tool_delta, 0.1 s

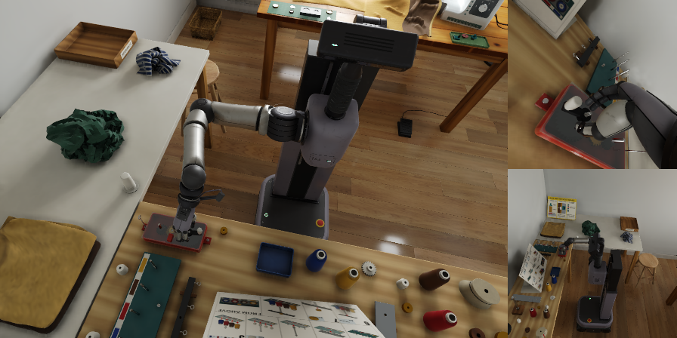R -155 904 351, 0 100 0, -36 0 -93, 31, tips 13 18 104, 20 61 105, 5 61 106, -8 34 55. Base. Camera 1728, 5 83 55, 100 -6 0

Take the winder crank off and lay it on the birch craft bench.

R500500503500500500490t500504500i500496500m500494500r500500499 B500500500
